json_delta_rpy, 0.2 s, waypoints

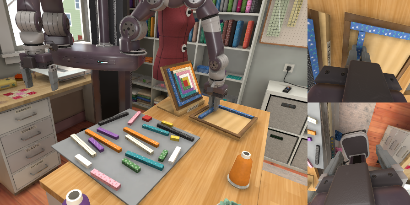R 332 -104 861, 0 0 -100, 0 -100 0, 94. L 85 588 739, -14 10 -99, 56 83 1, 15. Base. Camera 967 407 1130, -90 -11 -41, -15 99 5

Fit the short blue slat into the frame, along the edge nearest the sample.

{"right": {"position": {"x": 0.0, "y": 0.1, "z": 0.1}, "rotation": {"roll": 0.0, "pitch": -0.1, "yaw": 0.0}}, "left": {"position": {"x": 0.7, "y": -0.8, "z": -2.7}, "rotation": {"roll": -0.2, "pitch": 0.3, "yaw": 0.0}, "grip": 0.33}, "base": {"forward": -0.2, "left": 0.1, "turn_left": 0.0}}
